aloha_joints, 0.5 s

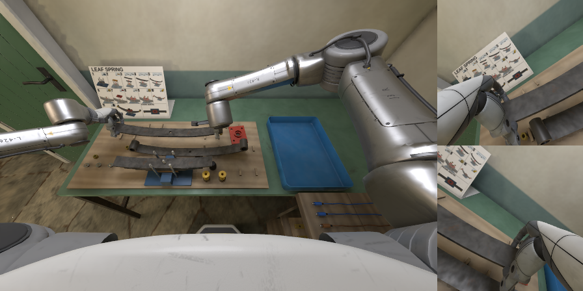R joints 89 32 -93 103 -131 75 -77, 581 9 165, 3 -1 -100, 100 -4 3, 27, tips 15 21 123, 17 80 123, 7 48 68, -11 46 60. L joints 37 90 -65 118 37 -39 69, 583 458 174, 2 -1 -100, -100 -3 -2, 27, tips 15 -21 123, 16 -80 123, 7 -48 68, -11 -47 60. Torso joints 802. Base. Head 0 55. Camera 130 4 689, 57 0 -82, 0 -100 0
[0.637, 1.574, -1.126, 2.065, 0.651, -0.678, 1.211, 0.26, 0.015, -0.021, 0.123, 0.016, -0.080, 0.123, 0.007, -0.048, 0.068, -0.011, -0.047, 0.060, 1.561, 0.555, -1.631, 1.797, -2.291, 1.308, -1.337, 0.26, 0.015, 0.021, 0.123, 0.017, 0.080, 0.123, 0.007, 0.048, 0.068, -0.011, 0.046, 0.060, 0.802, 0.000, 0.000, 0.000, -0.001, 0.959]

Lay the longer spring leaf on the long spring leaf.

[0.518, 1.794, -1.092, 2.263, 0.571, -0.601, 1.346, 0.11, 0.017, -0.050, 0.113, 0.022, -0.051, 0.111, 0.007, -0.048, 0.068, -0.011, -0.047, 0.060, 1.626, 0.550, -1.595, 2.005, -2.226, 1.471, -1.206, 0.11, 0.017, 0.049, 0.114, 0.022, 0.052, 0.111, 0.007, 0.048, 0.068, -0.011, 0.046, 0.060, 0.802, 0.000, 0.000, 0.000, -0.002, 0.959]
